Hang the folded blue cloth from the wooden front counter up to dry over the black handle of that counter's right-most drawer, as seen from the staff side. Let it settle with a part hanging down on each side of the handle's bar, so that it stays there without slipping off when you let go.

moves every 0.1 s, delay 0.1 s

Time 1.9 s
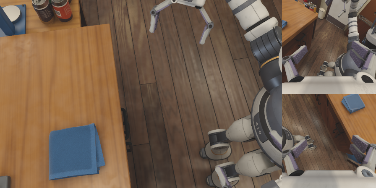C567 R524652357481582446404497528120e561655424 L556644279477549584581461544120e594668194

hold
L486505501499498501500
L464512501498494502500
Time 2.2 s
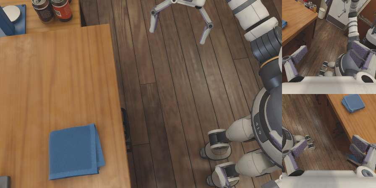C567 R524652357481582446404497528120e561655424 L556645279477549584581462544120e594668194

L446518502497491503500
L440520502496489504500
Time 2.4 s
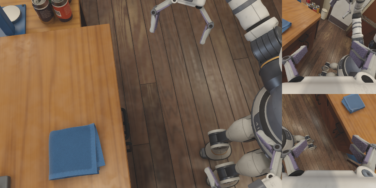C567 R524652357481582446404497528120e561655424 L548647280473550582579463548120e592668195

L440520502496489505500
L440520502496488505500e479502511
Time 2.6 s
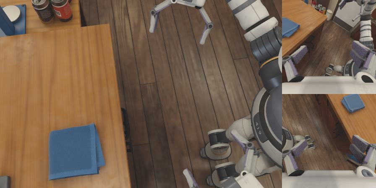C567 R524652357481582446404497528120e561655424 L536651280466551579577467555120e588668196

L439520502496488505500e477502513
L439520502496489505500e477502514
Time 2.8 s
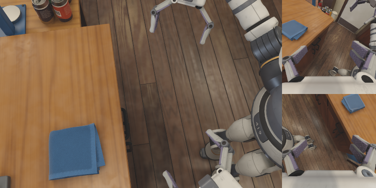C567 R524652357481582446404496528120e561655424 L525655280459552575574470561120e584668198

L439521502495489505500e477502515
L440520502496488505500e477501517
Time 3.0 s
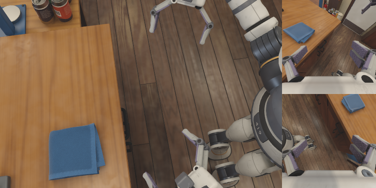C567 R524652357481582447404497528120e561655424 L513659281453553571570474566120e579669201

L440519501496488505500e478501518
L441519501496488505500e477502520
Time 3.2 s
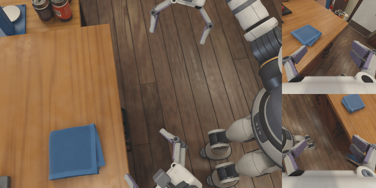C567 R524652357481582446404497528120e561655424 L501663281447554565566478572120e574669205

L440521501496489505500
L439521502496489505500
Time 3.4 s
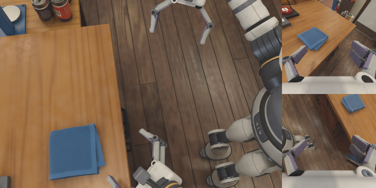C567 R524652357481582447404497528120e561655424 L490666281441554560561481577120e570669209

L443520503496489505500
L451523504497490505500
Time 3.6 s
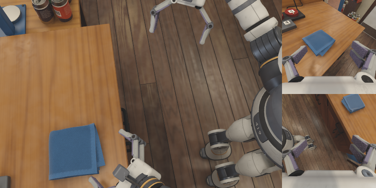C567 R524652357481582446404497528120e561655424 L478670282436554555557485581120e565669213

L461527506498493504500e483511520
L470530507499496503500e486516516
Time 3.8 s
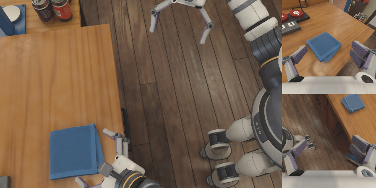C567 R524652357481582446404497528120e561655424 L469675283432554550552488584120e561669218

L477533509e488517514
L481534510e491516512
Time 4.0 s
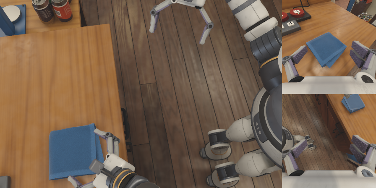C567 R524652357481582447404497528120e561655424 L464681284430553548551489585120e558673222

L487528508
L494515505
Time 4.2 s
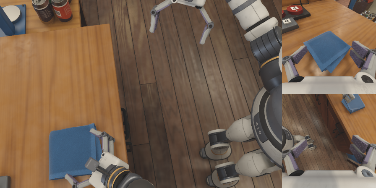C567 R524652357481582446404497528120e561655424 L460688286430553548551489586120e556676224

hold
hold
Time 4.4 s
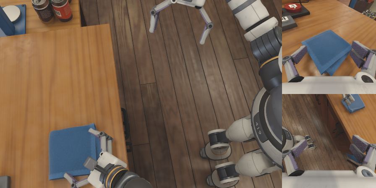C567 R524652357481582446404497528120e561655424 L459690287430553548550489586120e555677225

hold
L499501500
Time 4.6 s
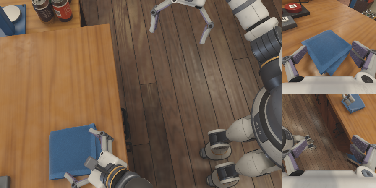C567 R524652357481582446404497528120e561655424 L459690287430553548550489586120e555677225

L499502500
L498504501
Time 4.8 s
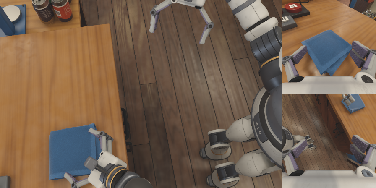C567 R524652357481582446404497528120e561655424 L459690287430553548550489586120e555677225

L498506502
L497506502
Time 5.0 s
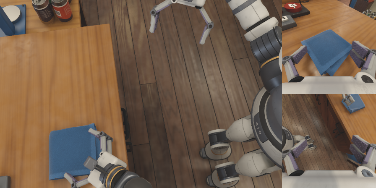C567 R524652357481582446404497528120e561655424 L459691287430553548550489586120e555678226

L497505502
L497505502499499500500
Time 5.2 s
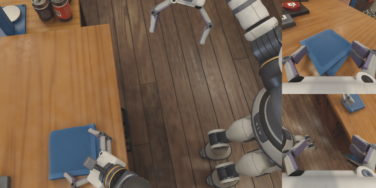C567 R524652357481582446404497528120e561655424 L458692287430553548550489586120e555678226

L498506502
L499506501
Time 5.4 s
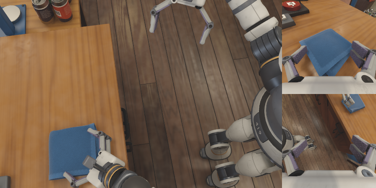C567 R524652357481582446404497528120e561655424 L458693288429553547550490586120e554678227

L499506501
L499506500
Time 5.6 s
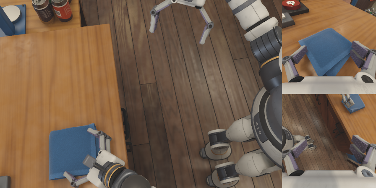C567 R524652357481582446404497528120e561655424 L457694288429553547550490586120e554678227

L499506501
L499506500
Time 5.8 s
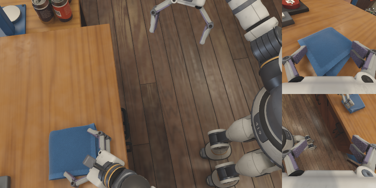C567 R524652357481582446404497528120e561655424 L457695288429553547550490586120e554679227

L499507500
L500507500
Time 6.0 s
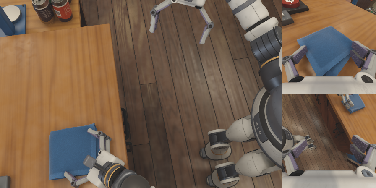C567 R524652357481582446404497528120e561655424 L457696288429553547550490586120e554679227

L500507500
L500507500
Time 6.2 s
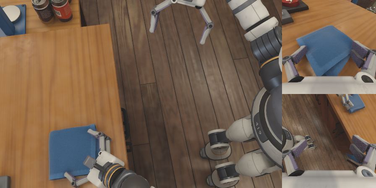C567 R524652357481582446404497528120e561655424 L457698288429553547550490586120e554680227

L500508500
L500500500
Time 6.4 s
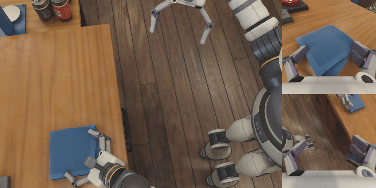C567 R524652357481582446404497528120e561655424 L457698288429553546550491586120e554680227

hold
hold
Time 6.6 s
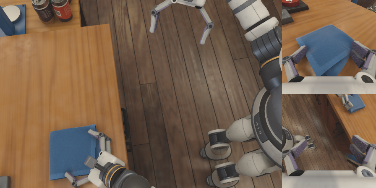C567 R524652357481582446404497528120e561655424 L457698288429553546550491586120e554680227

hold
hold
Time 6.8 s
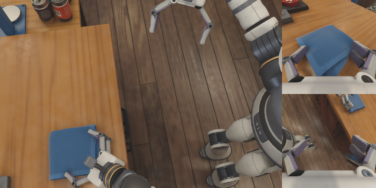C567 R524652357481582446404497528120e561655424 L457698288429553546550491586120e554680227

hold
L500501500501500499490
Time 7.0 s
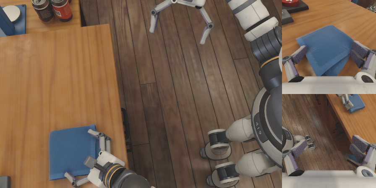C567 R524652357481582446404497528120e561655424 L457698288429553546550491586120e554680227

L500500500501500499490
L499500500501500499490
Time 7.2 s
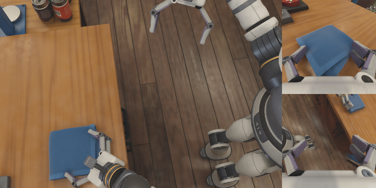C567 R524652357481582446404497528120e561655424 L457698288429553547550491586120e554680227

hold
hold
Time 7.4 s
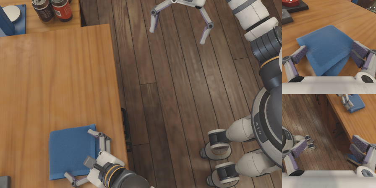C567 R524652357481582446404497528120e561655424 L457698288429553547550490586119e554680227

L500501501500500500490
L500502501500500500490
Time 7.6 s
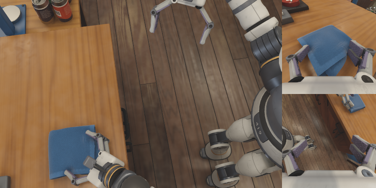C567 R524652357481582446404497528120e561655424 L457697288429553547550490586108e554680227

L500502501501500499490
L500503501501501499490
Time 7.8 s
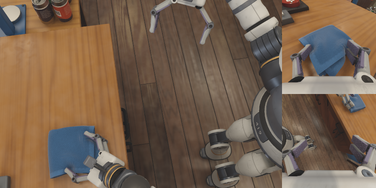C567 R524652357481582446404497528120e561655424 L457697288429553546549491586098e554680227

L500504501501501499490
L500504501500500499490
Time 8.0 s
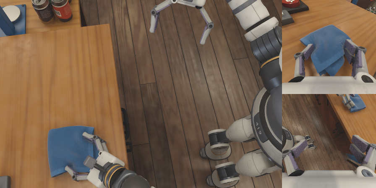C567 R524652357481582446404497528120e561655424 L457697288429553547550491586088e554680227

L500503501500500499490
L500504501500500498490
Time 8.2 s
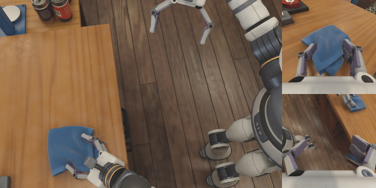C567 R524652357481582446404497528120e561655424 L457697288429553546550491586079e554680227

L500504501501500498490
L499504500501500499490
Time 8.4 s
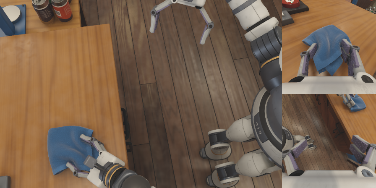C567 R524652357481582446404497528120e561655424 L457697288429553547550491586069e554679227

L499504500500500499492
hold
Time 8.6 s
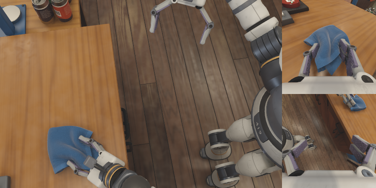C567 R524652357481582446404497528120e561655424 L457697288429552547550490586060e554679227

L499503501
L500503501500500499490
